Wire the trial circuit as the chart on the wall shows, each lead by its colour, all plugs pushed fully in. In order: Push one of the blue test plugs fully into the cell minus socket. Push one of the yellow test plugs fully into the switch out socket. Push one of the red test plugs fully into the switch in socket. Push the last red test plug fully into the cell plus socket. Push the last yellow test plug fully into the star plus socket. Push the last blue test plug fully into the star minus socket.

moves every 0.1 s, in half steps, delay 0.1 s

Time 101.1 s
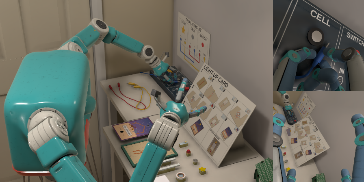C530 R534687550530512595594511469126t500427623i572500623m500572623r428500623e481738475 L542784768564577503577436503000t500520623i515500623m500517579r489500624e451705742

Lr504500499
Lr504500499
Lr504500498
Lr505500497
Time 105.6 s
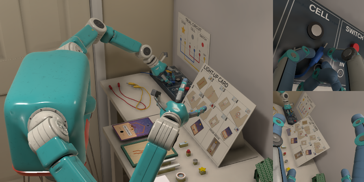C530 R534687550530512595594511469126t500427623i572500623m500572623r428500623e481738475 L539784767564576498576436498000t500520623i517500624m500517579r484500623e448706743

L497500504500508500500
hold
L499498498i500500499
hold
Li498500499r505500500
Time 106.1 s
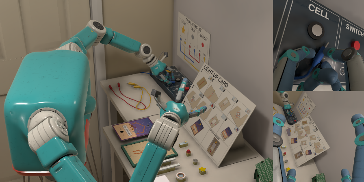C530 R534687550530512595594511469126t500427623i572500623m500572623r428500623e481738475 L539784767564577496576436495000t500520623i516500623m500517579r484500623e448707743

Li494500500
Li495500500r504500500
hold
Li498500500
Li499500500
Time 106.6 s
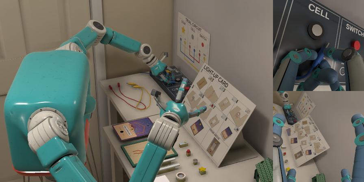C530 R534687550530512595594511469126t500427623i572500623m500572623r428500623e481738475 L539784767564577496576436495000t500520623i512500623m500517579r488500623e448707743

hold
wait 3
L498492501
L498488501
L499486498
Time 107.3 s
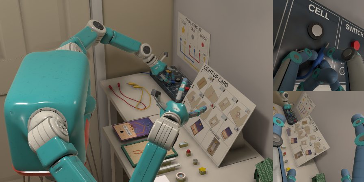C530 R534687550530512595594511469126t500427623i572500623m500572623r428500623e481738475 L539783767564577496576436495000t500520623i512500623m500517579r488500623e448707743

L499486498
hold
hold
hold
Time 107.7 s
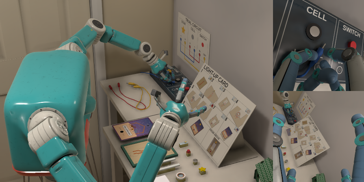C530 R534687550530512595594511469126t500427623i572500623m500572623r428500623e481738475 L539782767564577496576436495000t500520623i511500623m500517579r488500623e448705743

L498502501
L498506501
L496510502
L496510500
hold
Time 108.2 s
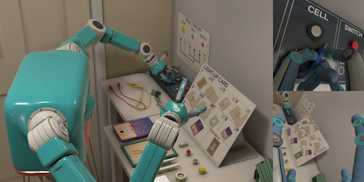C530 R534687550530512595594511469126t500427623i572500623m500572623r428500623e481738475 L539784767564577496576436495000t500520623i511500623m500517579r488500623e448707743

hold
Li501500500
L500498500
Li497500500r505500499
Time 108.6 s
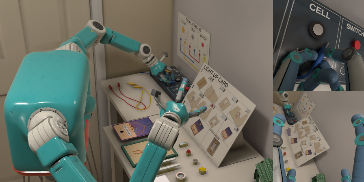C530 R534687550530512595594511469126t500427623i572500623m500572623r428500623e481738475 L539784767564577496576436495000t500520623i512500623m500517579r488500623e448707743

Li496500500r507500499
Li493500500r507500499
Li492500499r509500498
Li490500498r510500497
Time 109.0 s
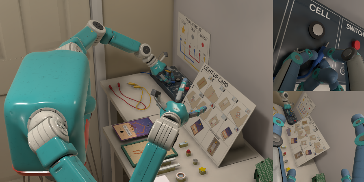C530 R534687550530512595594511469126t500427623i572500623m500572623r428500623e481738475 L539784767564577496576436495000t500520623i511500625m500517579r490500625e448707743

Li488500495r512500495
Li488500493r512500493
Li492500495r509500495
Li495500496r506500496
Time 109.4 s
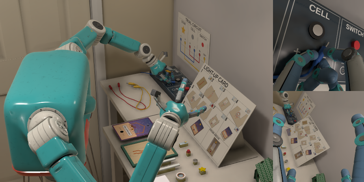C530 R534687550530512595594511469126t500427623i572500623m500572623r428500623e481738475 L539784767564576496576436495000t500520623i510500625m500517579r490500625e448707743

hold
hold
L498498501i497500498r502500498
L498494501i495500497r504500497
L500486500i493500496r505500496
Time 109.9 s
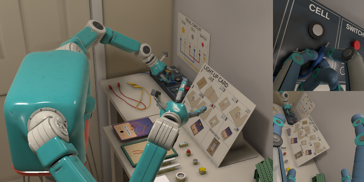C530 R534687550530512595594511469126t500427623i572500623m500572623r428500623e481738475 L539784767564577496576436495000t500520623i511500624m500517579r489500624e448707743

L501474497i491500495r508500495
L501464497i490500495r510500495
L502458499i489500495r511500495
L502462499
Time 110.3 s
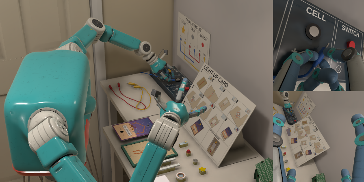C530 R534687550530512595594511469126t500427623i572500623m500572623r428500623e481738475 L539779767564577496576436495000t500520623i510500623m500517579r490500623e447703744

L502470499
L499484498
hold
hold
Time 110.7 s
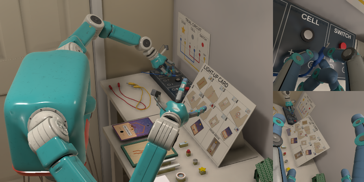C530 R534687550530512595594511469126t500427623i572500623m500572623r428500623e481738475 L539774767564577496576436495000t500520623i510500624m500517579r490500623e446700744

hold
L500498500504502498500
L500498500517520498500
L500498500533540498500
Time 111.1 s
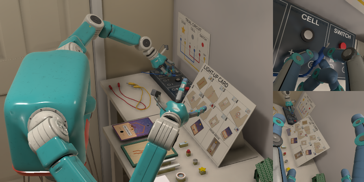C530 R534687550530512595594511469126t500427623i572500623m500572623r428500623e481738475 L540774767565576496576435492000t500520623i510500624m500517579r490500623e446701744

L498498501550558496500
L498496501559570495500
L497496499562574496500
L499498498563576495500e496508500
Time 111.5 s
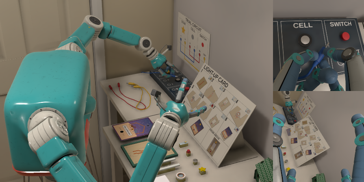C530 R534687550530512595594511469126t500427623i572500623m500572623r428500623e481738475 L540774767564577496559447439000t500520623i510500624m500517579r490500624e445702744

L499498498562576493500
L498498501562576493500
L498498501565576494500
L500498500565576494500
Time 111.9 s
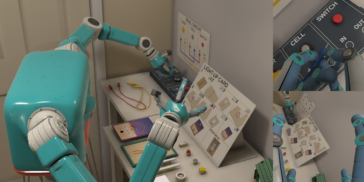C530 R534687550530512595594511469126t500427623i572500623m500572623r428500623e481738475 L539774767564576496512485402000t500520623i509500624m500517579r490500624e444705744

L499498498565576494500e496508500
L498498501563574495500
L500496500563576495500
L498498501562574496500
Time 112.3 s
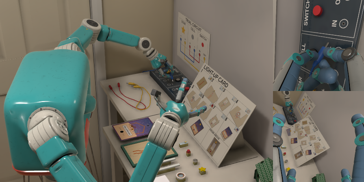C530 R534687550530512595594511469126t500427623i572500623m500572623r428500623e481738476 L540774767565576497459531415000t500520623i509500624m500517579r490500624e443707744

L498496501554566495500
L497496499544552497500
L493498495530532497500
L484498491520516498500
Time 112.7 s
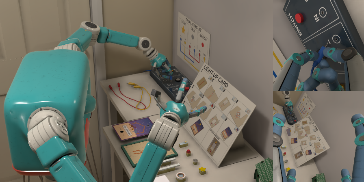C530 R534687550530512595594511469126t500427623i572500623m500572623r428500623e481738476 L539774767565576497430557456000t500520623i509500624m500517579r490500624e441708744

L469498485521512500500e478458505
L459500479526514502500
L453504476529516503500
L455506476528514501500
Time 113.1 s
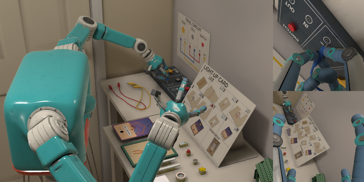C530 R534687550530512595594511469126t500427623i572500623m500572623r428500623e481738476 L533775763564577503426563474000t500520623i509500624m500517579r490500624e436698745

L466510484522508495500
L478512489514502492500
L484516491509498491500e479518503
L491520491506494485500e462554505
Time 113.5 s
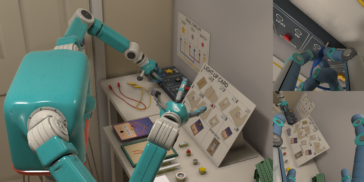C530 R534687550530512595594511469126t500427623i572500623m500572623r428500623e481738476 L527777760567574510427568488000t500520623i509500624m500517579r490500624e433695745

L493528495504490482500
L495522503505490484500
L496514505503492489500
L498504501503496494500
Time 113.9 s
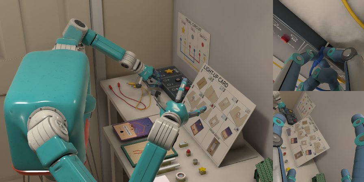C530 R534687550530512595594511469126t500427623i572500623m500572623r428500623e481738476 L525783759574566516436576485000t500520623i509500624m500517579r490500624e424710745

L498500501501498497500
hold
L500496500
hold
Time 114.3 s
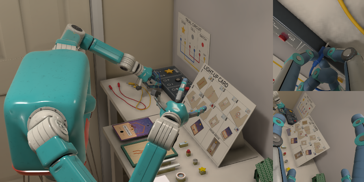C530 R534687550530512595594511469126t500427623i572500623m500572623r428500623e481738476 L525783759575564518438577485000t500520623i509500624m500517579r490500624e423712745

hold
hold
L500496500
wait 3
L504500500503500496500
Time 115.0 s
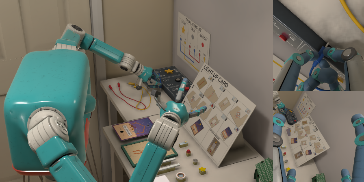C530 R534687550530512595594511469126t500427623i572500623m500572623r428500623e481738476 L525783759575564518438577485000t500520623i509500624m500517579r490500624e423712745

L507504501504500495500
L507504501504500495500
L508502502503500496500
L508500502
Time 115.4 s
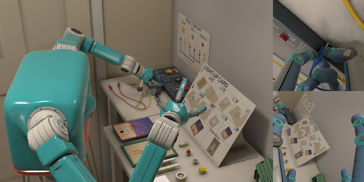C530 R534687550530512595594511469126t500427623i572500623m500572623r428500623e481738476 L527784759577561519440579487000t500520623i509500624m500517579r490500624e423717744

L505500502502500499500
hold
hold
hold
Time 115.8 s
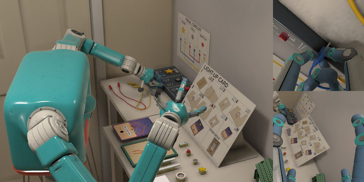C530 R534687550530512595594511469126t500427623i572500623m500572623r428500623e481738476 L528784759577561520440579487000t500520623i509500624m500517579r490500624e423717744

L503496501
L505496502
hold
L505498502i499500499r502500499
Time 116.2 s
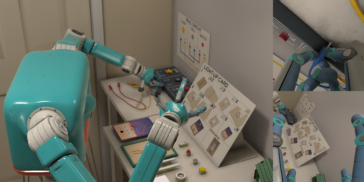C530 R534687550530512595594511469126t500427623i572500623m500572623r428500623e481738476 L528784760577561520440579487000t500520623i509500624m500517579r490500624e424717744

Lt500499500i498500499r504500499
Lt500498499i496500498r506500498
Lt500497498i499500497r503500498
Lt500496498i502500498r502500497
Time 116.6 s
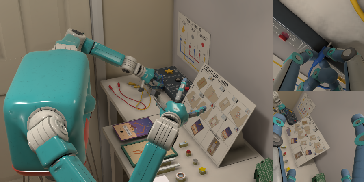C530 R534687550530512595594511469126t500427623i572500623m500572623r428500623e481738476 L528784760577561520440579487000t500519623i511500624m500517579r490500624e424717744

Lt500496498i503500499r499500498
Li502500499r498500498
Lt500498500i500500499r497500499
Lt500501501i497500500r497500500
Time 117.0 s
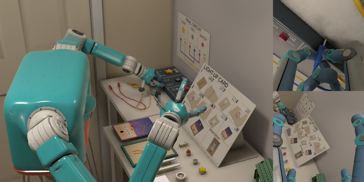C530 R534687550530512595594511469126t500427623i572500623m500572623r428500623e481738476 L529784760577561520440579488000t500517621i514500622m500517579r488500621e424717744

Lt500503502i497500501r499500501
Lt500505503i498500501r501500502
L498498501t500505503
Lt500503501
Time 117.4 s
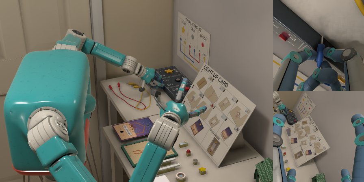C530 R534687550530512595594511469126t500427623i572500623m500572623r428500623e481738476 L529784760577561520440579488000t500521624i512500623m500517579r487500624e424717744

Lt500500499i498500500r502500499
Lt500498499i499500500r503500499
Lt500498499r504500499
Li499500499r505500498
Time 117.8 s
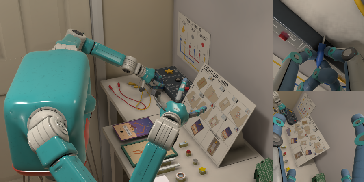C530 R534687550530512595594511469126t500427623i572500623m500572623r428500623e481738476 L529784760577561520440579487000t500521624i512500624m500517579r488500623e424717744

hold
Li498500498
Li497500498r502500499
Li496500498r501500500
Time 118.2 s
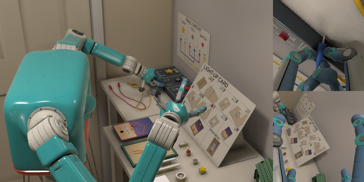C530 R534687550530512595594511469126t500427623i572500623m500572623r428500623e481738476 L529784760577561520440579487000t500520623i513500623m500517579r490500623e424717744

L501498497499500503500i495500498r499500500
L500498496498500505500
L501496493498500508500
L501496490498500508500
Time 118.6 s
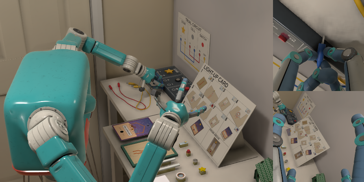C530 R534687550530512595594511469126t500427623i572500623m500572623r428500623e481738476 L529784759575564519438577487000t500520623i511500622m500517579r487500623e426715744

L503496489498500505500
L505498488500500504500
L505498488500500504500
L503496489499500503500
